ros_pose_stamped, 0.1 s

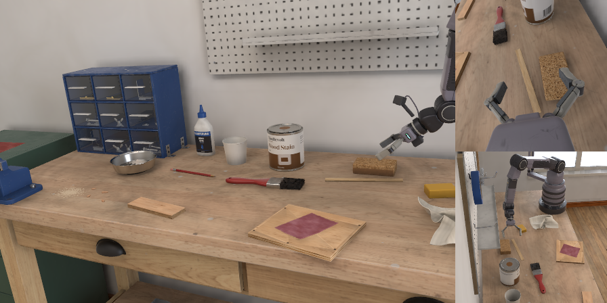R 524 47 75, 54 60 -60, 75 -67 0, 92. Camera -445 760 477, 91 -28 -30, -32 -94 -9
pose: {position: {x: 0.5235, y: 0.0473, z: 0.0753}, orientation: {x: -0.815, y: -0.365, z: -0.410, w: 0.184}}
gripper: {position: 0.0920}

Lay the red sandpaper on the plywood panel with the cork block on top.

pose: {position: {x: 0.5459, y: 0.0183, z: 0.0588}, orientation: {x: -0.823, y: -0.341, z: -0.418, w: 0.176}}
